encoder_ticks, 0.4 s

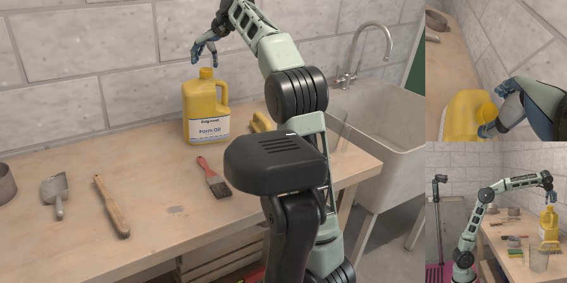R joints -10 17 -25 64 34 75 -48, 904 -71 1180, 0 0 -100, 82 57 -1, 68, tips 13 -1 104, 18 79 105, 3 79 106, -10 80 102, -23 81 89. Camera -75 411 1560, 75 -39 -54, -46 -89 1
1938,2240,1769,2779,2435,2902,1497,68,13,-1,104,18,79,105,3,79,106,-10,80,102,-23,81,89

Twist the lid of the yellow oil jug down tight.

2095,2393,1893,2531,2576,3282,1090,69,13,-1,104,18,80,105,3,79,106,-10,80,102,-23,81,89
